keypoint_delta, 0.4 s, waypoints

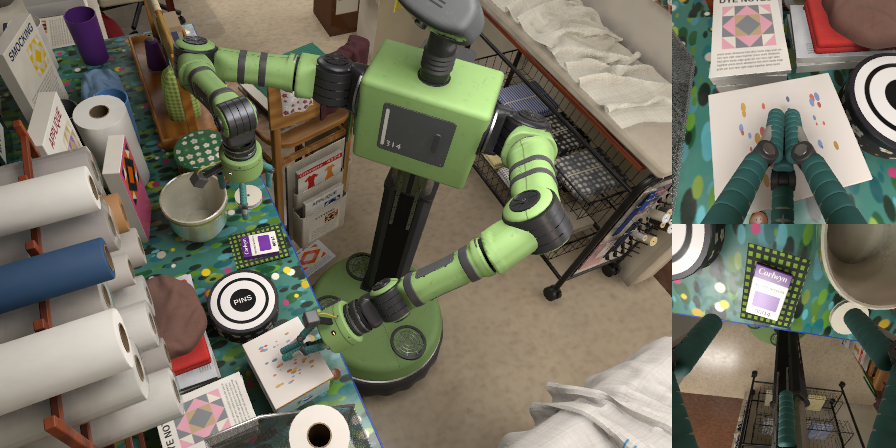R -146 879 699, -1 100 0, -91 0 41, 102. L -38 944 374, -80 55 -23, -51 -42 75, 2. Camera 2055, 5 81 58, 100 -6 0

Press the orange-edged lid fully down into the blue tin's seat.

R499499501500501500500501500 L495502497504506499500502505
